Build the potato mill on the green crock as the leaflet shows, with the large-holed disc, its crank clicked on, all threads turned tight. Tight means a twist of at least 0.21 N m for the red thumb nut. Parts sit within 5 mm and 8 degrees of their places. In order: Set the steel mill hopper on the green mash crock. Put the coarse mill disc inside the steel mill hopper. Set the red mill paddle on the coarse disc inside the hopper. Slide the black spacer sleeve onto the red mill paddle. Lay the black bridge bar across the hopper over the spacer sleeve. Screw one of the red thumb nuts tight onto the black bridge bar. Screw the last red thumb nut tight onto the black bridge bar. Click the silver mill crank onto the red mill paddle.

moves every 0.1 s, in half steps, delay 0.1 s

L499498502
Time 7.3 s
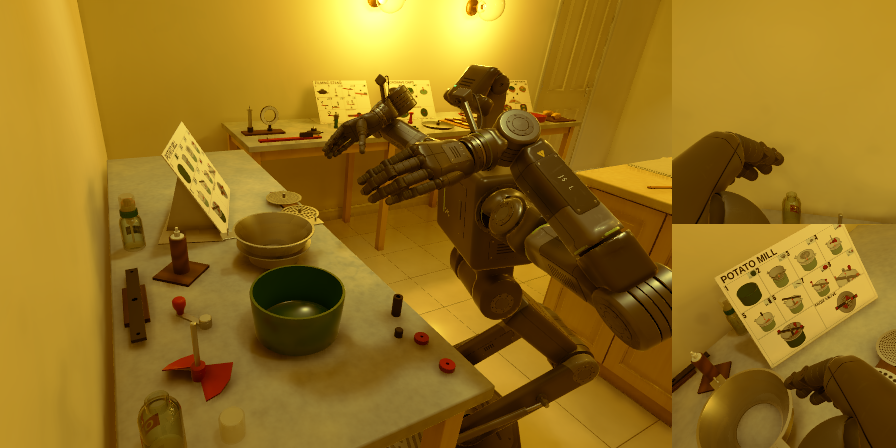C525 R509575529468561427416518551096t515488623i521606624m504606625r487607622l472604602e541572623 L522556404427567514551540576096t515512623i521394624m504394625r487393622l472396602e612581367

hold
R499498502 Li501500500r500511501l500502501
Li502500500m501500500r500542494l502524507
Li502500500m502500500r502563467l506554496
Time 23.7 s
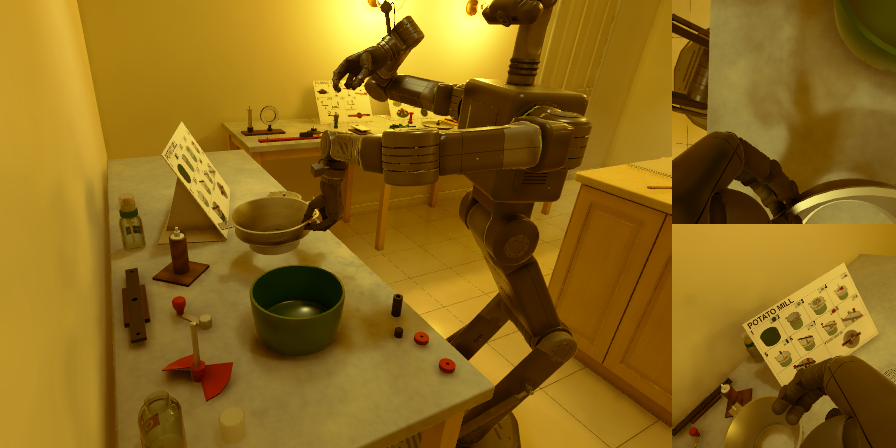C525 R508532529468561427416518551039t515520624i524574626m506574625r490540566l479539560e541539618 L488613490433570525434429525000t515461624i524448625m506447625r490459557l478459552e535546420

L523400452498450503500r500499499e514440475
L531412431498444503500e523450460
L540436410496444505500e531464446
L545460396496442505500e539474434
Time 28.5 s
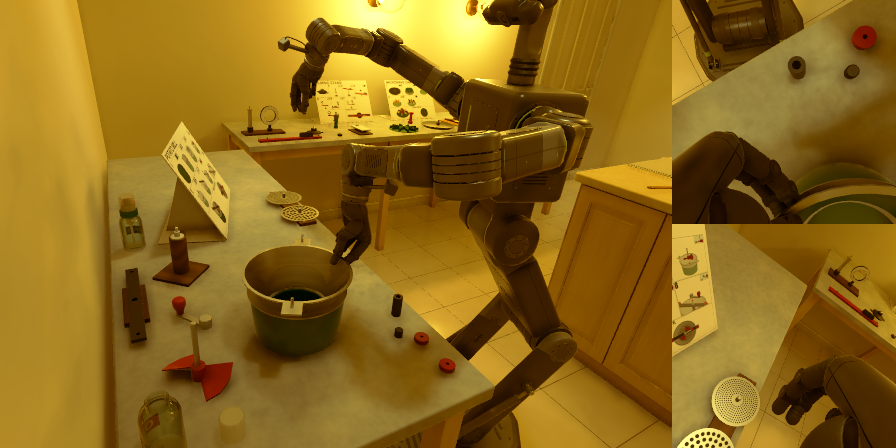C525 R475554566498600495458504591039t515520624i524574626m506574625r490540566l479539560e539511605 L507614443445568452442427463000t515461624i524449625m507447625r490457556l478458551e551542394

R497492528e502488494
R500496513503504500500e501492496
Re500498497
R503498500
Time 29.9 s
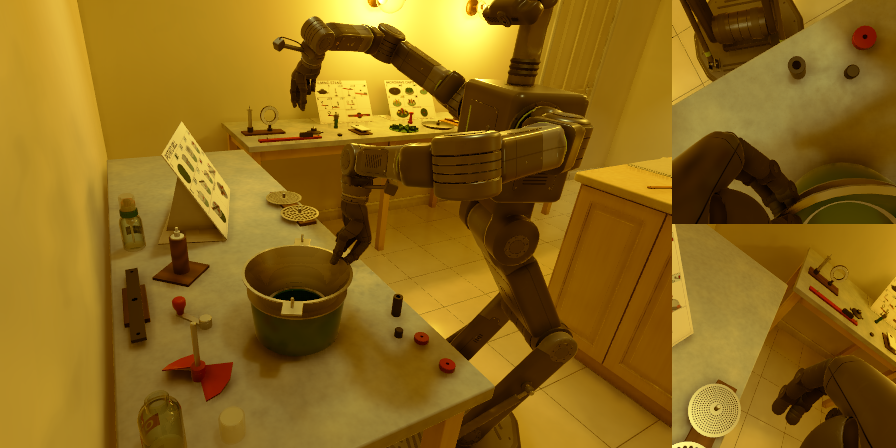C525 R474553571500600500463500593039t515520624i524574626m506574625r490540566l479539560e540508604 L507614443445568452442427463000t515461624i523448625m507447625r490457556l478458551e551542394

R503564500500478500500t500506500i500494500 Lt500495498i500502499m500502499
R503598500501468498500m500495500 Lt501501500i500499500m501499500
R502610501500464500500t500510498i500495499m500496499r500500499l500500499 L503494502t501501500i500499500m504498500
R502618501500462500500t500501500i500499500m500499500r499500500l501500500 L511470508t501501500i500498500m501498500
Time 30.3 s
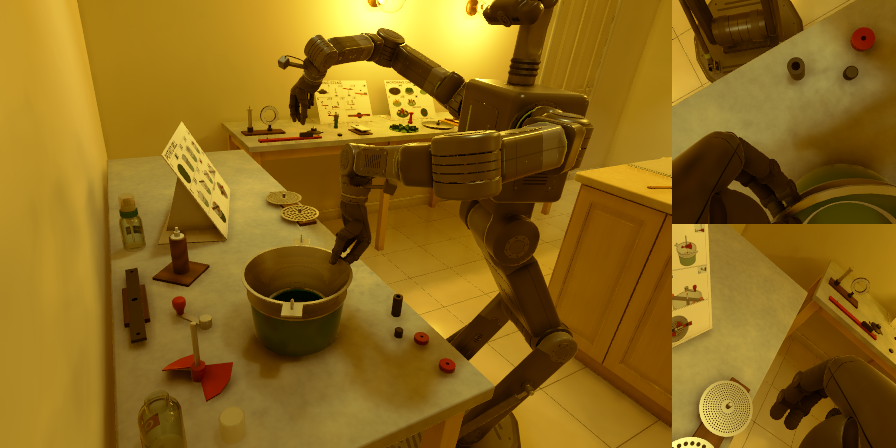C525 R474567571501600500450500586028t515526624i524568626m506568625r490540566l479539560e540511607 L507614443446569452441428463002t515463624i523447625m506446625r490457556l478458551e551542395

R504620501500462500500r499500500l500500501 L520446513500504500500i500500499
R504620501500460500500r500500501l500500501e502550527 L528430513499518492500t500504500i500495500m500494500r500500501l500500501
R504618501499460502500e502546521 L529428512498532483500t500510500i501488500m500488500r500502503l500501503
R503620500499460502500 L532424511492544477500t500515500i500483500m500484500r500503504l501503504
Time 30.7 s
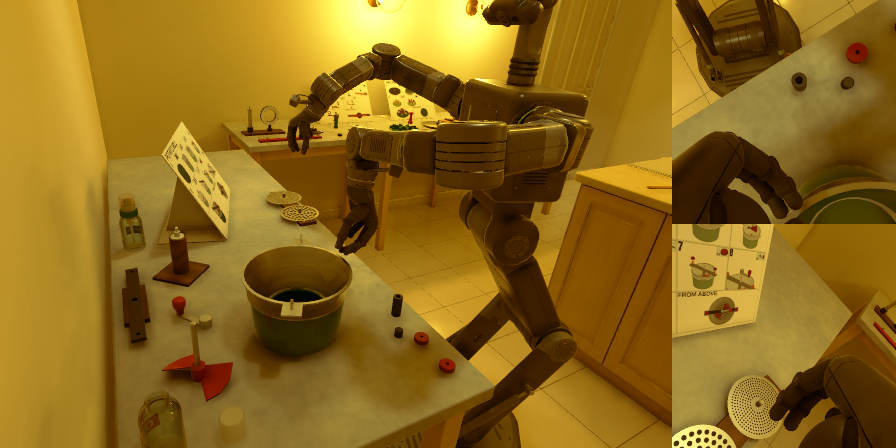C525 R474588571501600500431500573026t515527624i524568626m506568625r490540566l479539560e540522613 L510606445444569454439429466005t515465624i523445625m506444625r490457556l478458551e551538394

R501620498499462502500 L533420512489550474500t500515500i500483500m500484500r500502506l500501504
R501616498500462500500e499566514 L536416515486554475500r500500504l501500502
R502606501502466501500e500564513 L535412516484556475500r500500503l501500502
R502592501500474503500 L536410515480556477500r500500502l500500502e494434531
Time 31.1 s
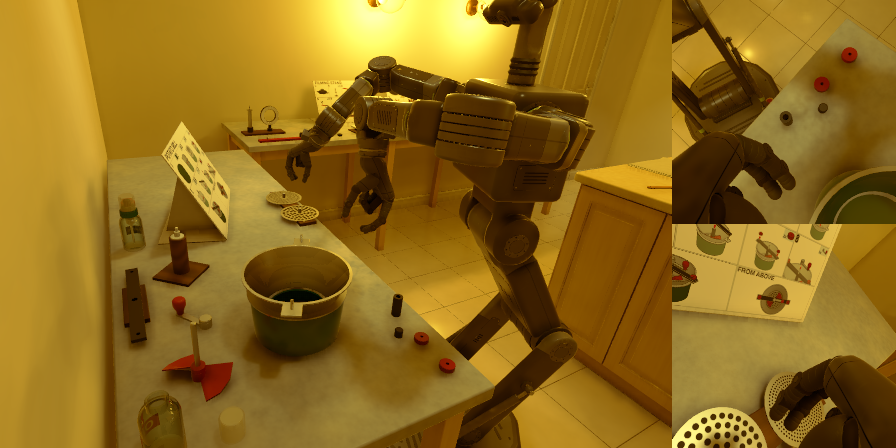C525 R475615571501600500413501549027t515526624i524568626m506568625r490540567l479539560e540532616 L517589448444577470420440497042t515482624i524425625m506424625r490459563l478460555e551530396

R502572501499484502500 L533410512477556480500r500500502l500500502e502408537
R503544500 L526412502474554481500r500500502l500500502e519388539
L513414490474554485500r500500502e534384535
L490430467471554488500l500500501e544400525
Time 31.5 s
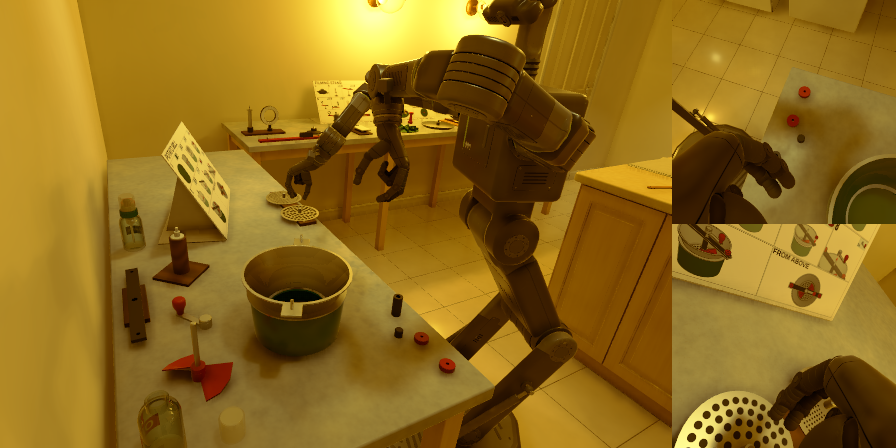C525 R475628571501600500408501540027t515526624i524568626m506568625r490540567l479539560e540540617 L522572451445581479419454537044t515483624i524424625m506423625r490460565l478460558e552514402

R501496498 L467452448472556491500l500500501e548420516
L447476433469556494500e540450503
L439490432471556498500e527484488
L432498434470556503500e518504476
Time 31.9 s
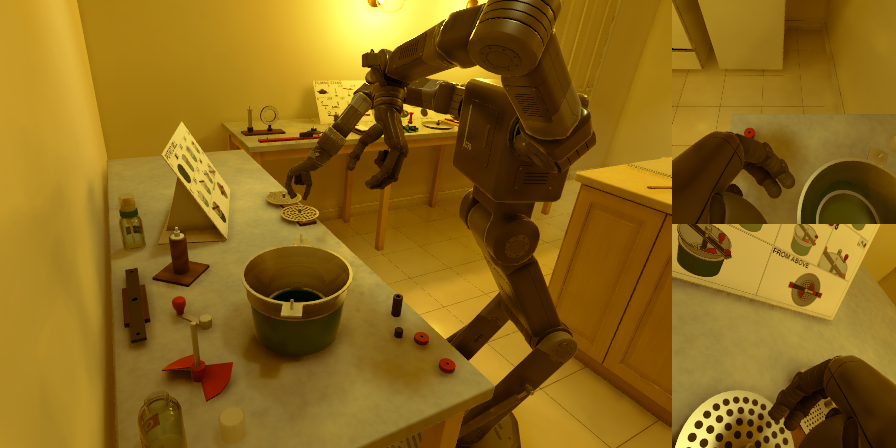C525 R475628571501600500408500540027t515526624i524568626m506568625r490540567l479539560e540541616 L515563441442580484438469572044t515483624i524424625m506423625r490460566l478460559e561497405

L431502436470556507500
L431502439470556510500e519528457
L431502439472556514500
L431500441475556516500
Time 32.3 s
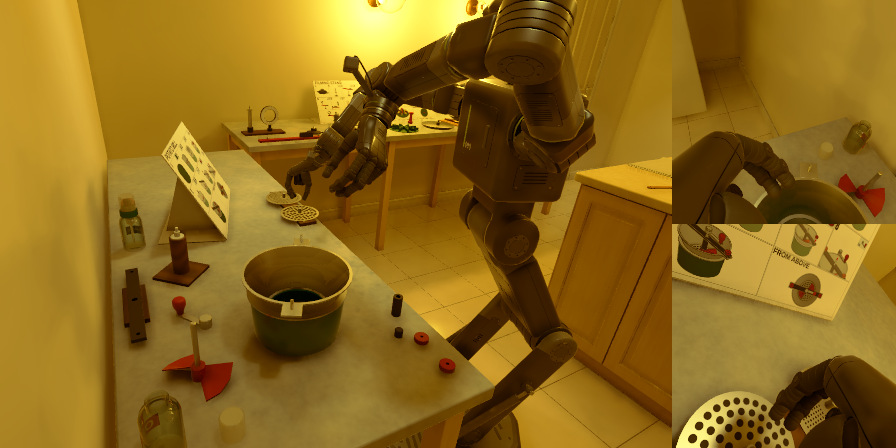C525 R475628571501600500408500540027t515526624i524568626m506568625r490540567l479539560e539540616 L501564429435575493471484594044t515483624i524424625m506423625r490460566l478460559e565500399

L430500443477556520500e537560430
L437500448480550520500e538580426
L447502453486542519500e538576436
L469502472490526513500e526544465
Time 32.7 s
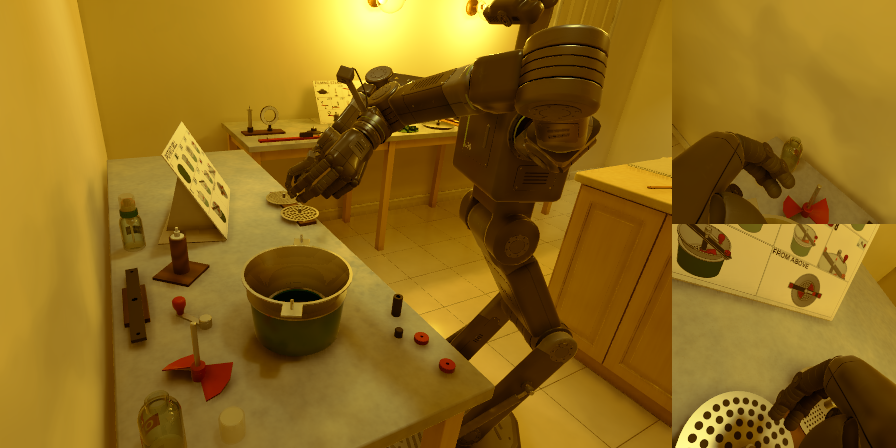C525 R475628571501600500408500540027t515526624i524568626m506568625r490540567l479539560e540540616 L487564419426567507506497600044t515483624i524424625m506423625r490460566l478460559e572510386

L488498489
hold
hold
hold
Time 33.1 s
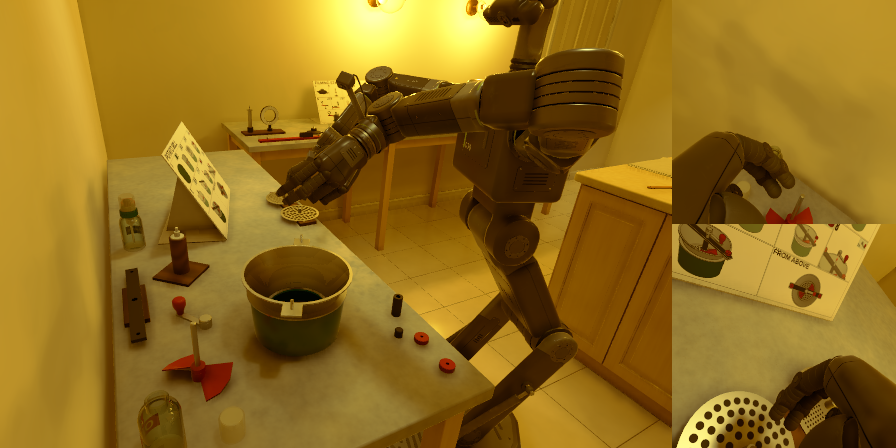C525 R475627571501600500408500540027t515526624i524568626m506568625r490540567l479539560e540541616 L484563417424565511515501599044t515483624i524424625m506423625r490460566l478460559e575515382

hold
hold
R501498498 L500500500502500501500
hold
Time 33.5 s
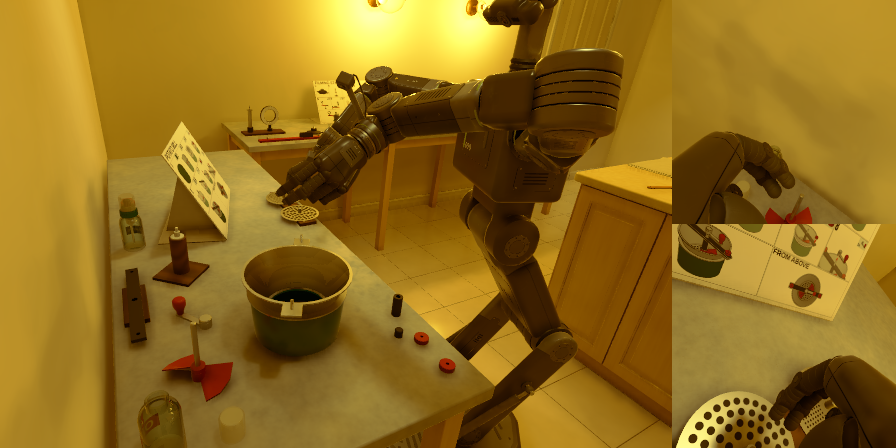C525 R475627571501600500408500540027t515526624i524568626m506568625r490540567l479539560e540541616 L484564417424564511514500599044t515483624i524424625m506423625r490460566l478460559e575516382

L502500501
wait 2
R505516496499498502500
R509536494t500503500i500497500m500497500
R509548494t500504499i500497499m500498499r500500499l500500499
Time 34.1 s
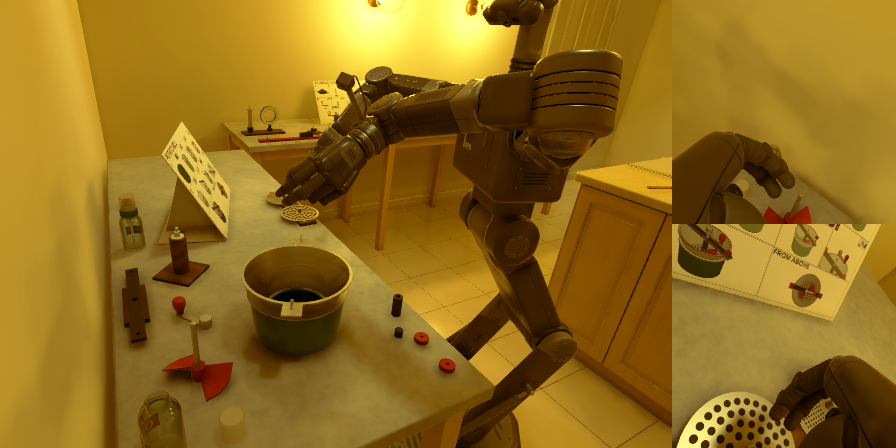C525 R475628571500600500408500540027t515526624i524568626m506568625r490540567l479539560e539541616 L484564417424564511514500599044t515483624i524424625m506423625r490460566l478460559e575516382

R504542498t500502500i500498500m500498500
R503532500t500503500i500498500m500499500
R503524500t500505499i500497499m500498499r500500498l501500498
R503512500t500503500i500496500m500496500r500500501l501500500
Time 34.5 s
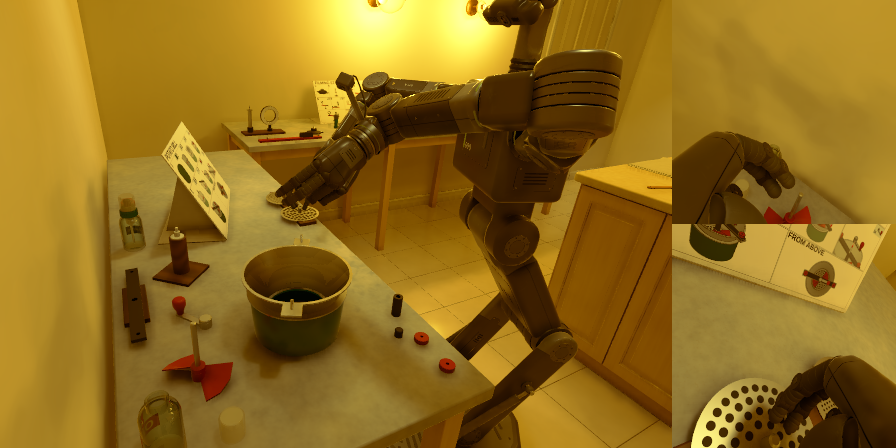C525 R475637570500600500408500539021t515529624i524565625m506565625r490540566l478539559e538546615 L484564417424564511514500599044t515483624i524424625m506423625r490460566l478460559e575516382

Rt500503500i500496500r500500501l500500501
Rm500497501
Rt500503500i500496500m500496500
Rt500503500i500496500m500495500
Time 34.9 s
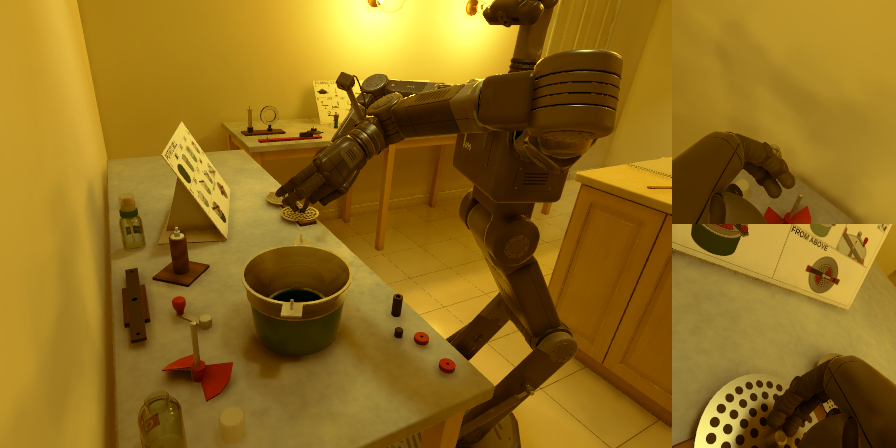C525 R475639570500600500408500540013t515533624i524561625m506562625r490540566l479539559e537547614 L484564417424564511514500599044t515483624i524424625m506423625r490460566l478460559e575516382

Ri500496500m500495500
Rt499503500i500495500m500495500
Rt499499500i500495500m500495500
Rt500502499i500499499m500499499
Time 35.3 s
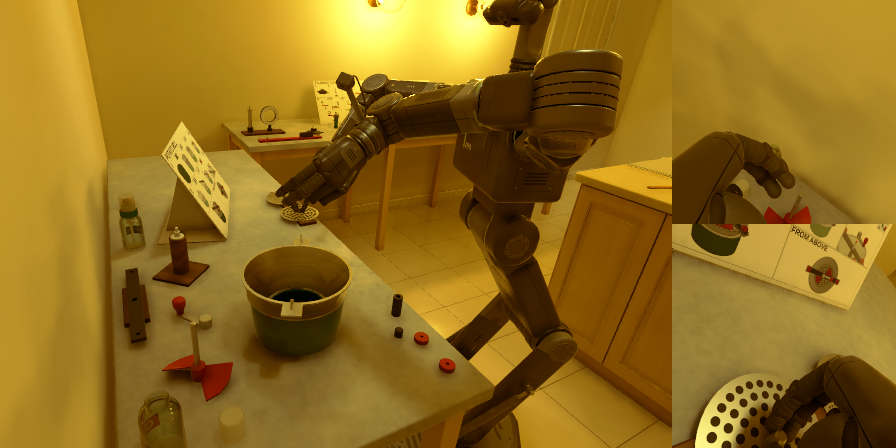C525 R475639570500600500408500539006t515535624i524556626m506556626r490540566l478539560e537547614 L484564417424564511514500599044t515483624i524424625m506423625r490460566l478460559e575516382

R503496500t501508498i499499499m500498498r500500498l501500498
R503486500t501511497i499499499r500500497
R502470501i499497499m500497498r500500497l501500497
R502450501t501507498i499495498m500495498r500500497
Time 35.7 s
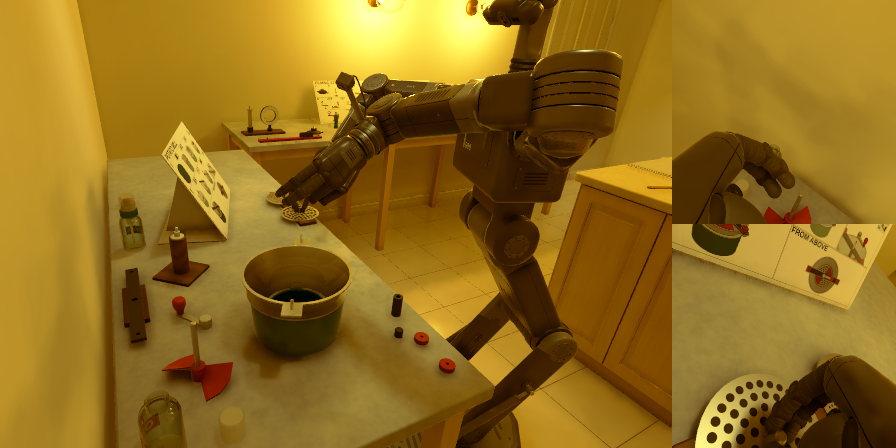C525 R476638570500600500408500539004t515537624i524556625m506556625r490540564l479539558e537546614 L484564417424564511514500599044t515483624i524424625m506423625r490460566l478460559e575516382

R502440501r500500497l501500497
R501456498r500500497
hold
R503496500i499496499r500500497l500500498
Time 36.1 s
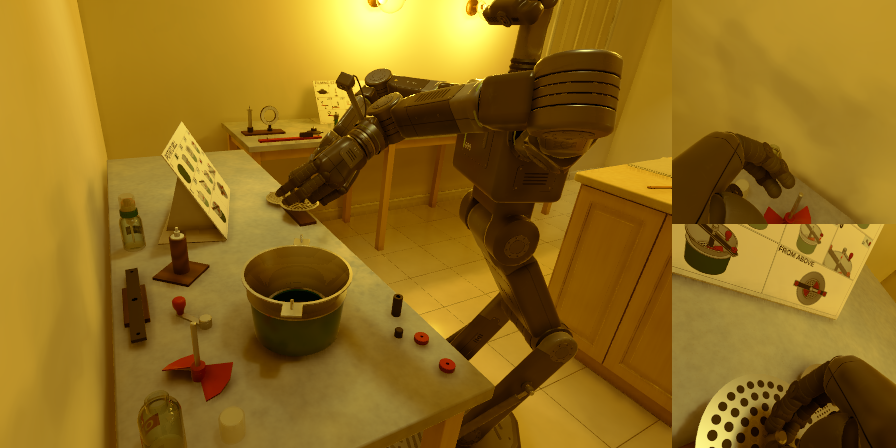C525 R475629570500600500408500540004t516537624i524555625m506555625r490540561l479539555e540542617 L484564417424564511514500599044t515483624i524424625m506423625r490460566l478460559e575516382

hold
hold
Rr500501498l500501498
hold
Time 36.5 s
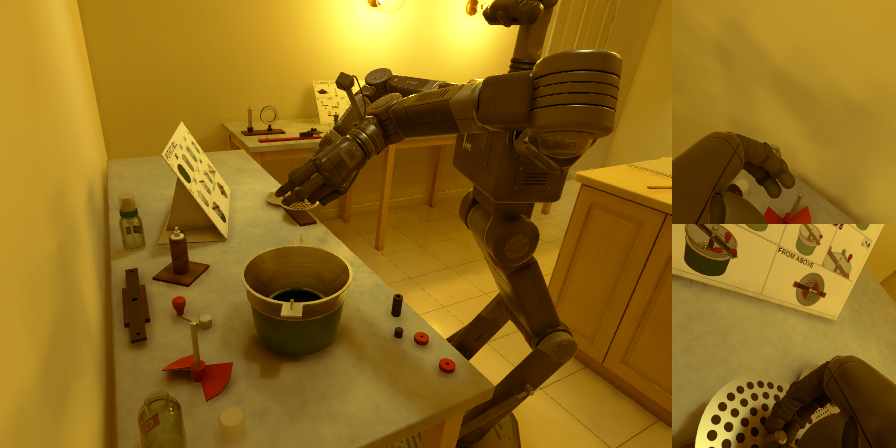C525 R475629570500600500408500539004t516537624i524555625m506555625r491540558l479539553e540542617 L484564417424564511514500599044t515483624i524424625m506423625r490460566l478460559e575516382

R502496501
Rr499502499l500501499
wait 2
B501501503
B504502512
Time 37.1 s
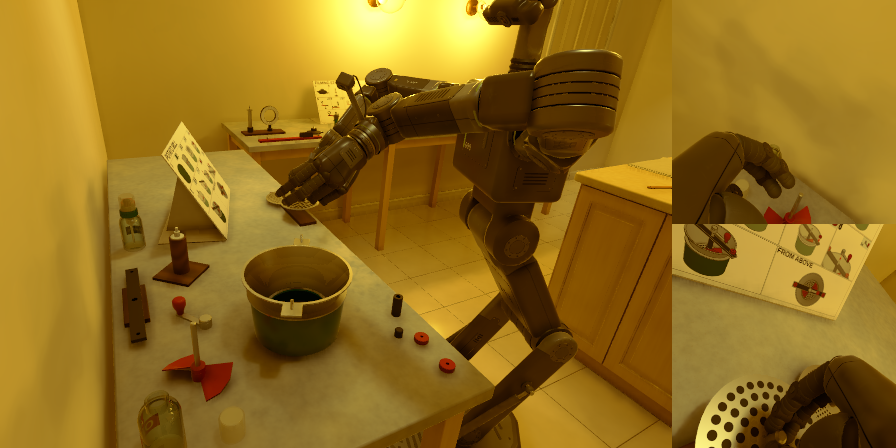C525 R475629570500600500408500540004t516537624i524555625m506555625r490542556l478541551e540542617 L484564417424564511514500599044t515483624i524424625m506423625r490460566l478460559e575516382

R503498500 B509505526
B513508540
B517511552
B520513562
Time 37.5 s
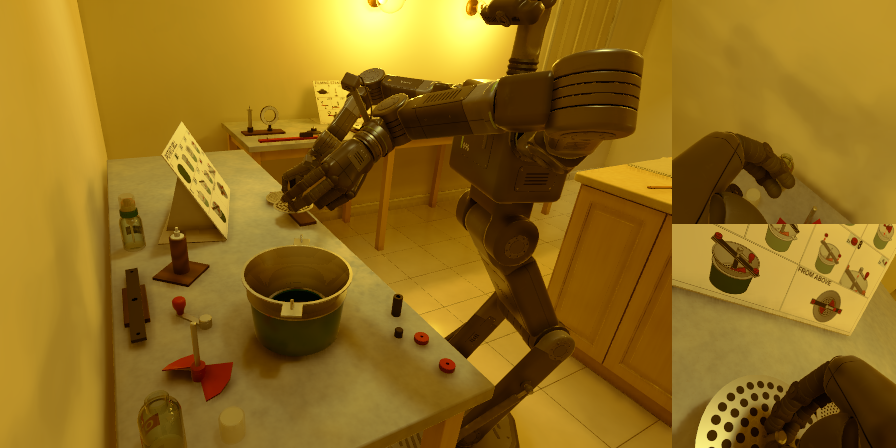C525 R469629560500600499406500533004t516537624i524555625m506555625r490542556l478541551e530542610 L488563408423564506508500600044t515483624i524424625m506423625r490460566l478460559e580516378

B523514570
B525516576
R503496500502500501500 B526516578
B526517578
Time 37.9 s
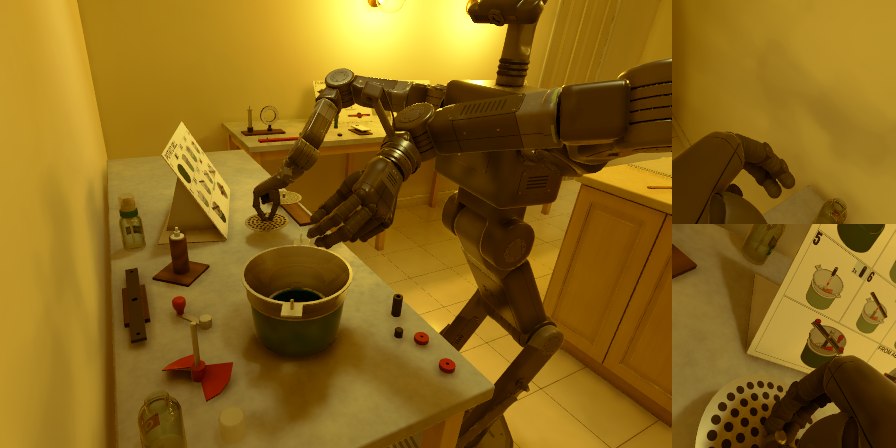C525 R453629524500600500401500514004t516537624i524555625m506555625r490542556l478541551e503542586 L500564378424564491488500599044t515483624i524424625m506423625r490460566l478460559e597516368

B525516576
B523516572
B521514565
B518512555
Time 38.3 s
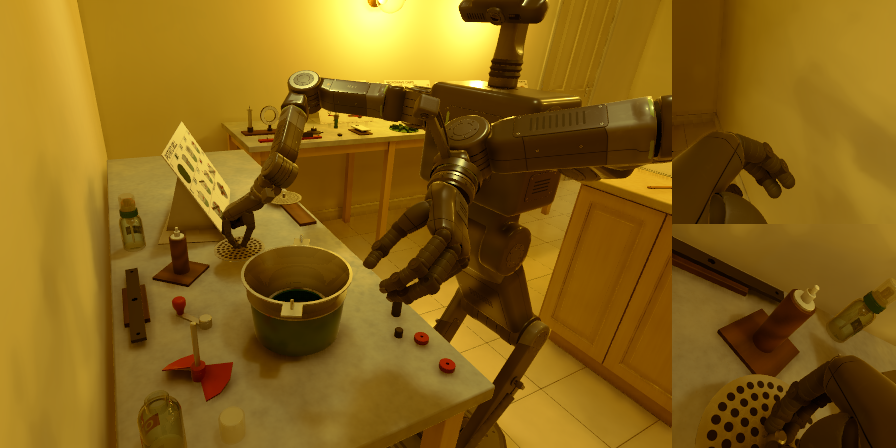C525 R443629481500600500400500492004t516537624i524555625m506555625r490542556l478541551e478542552 L521564349428564475467500594044t515483624i524424625m506423625r490460566l478460559e619516360

B514509545
B510506531
B506503517
hold
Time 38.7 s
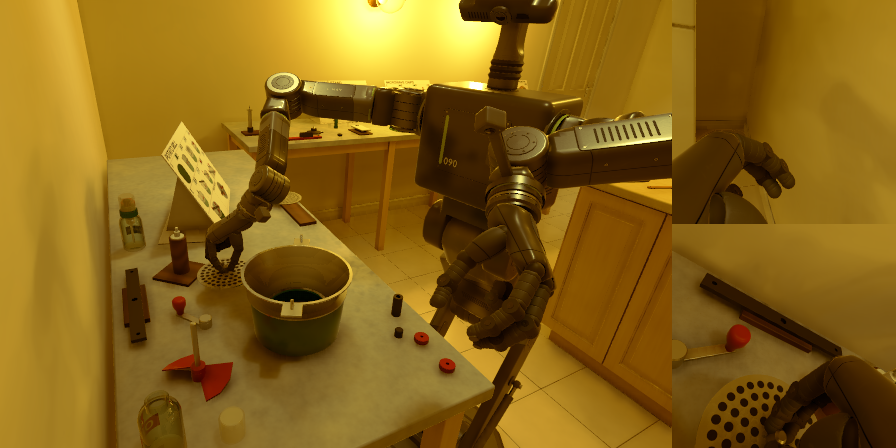C525 R442629454500600500402500479004t516537624i524555625m506555625r490542556l478541551e468542530 L538564334431564465455500589044t515483624i524424625m506423625r490460566l478460559e633516358

hold
hold
R500498500
hold
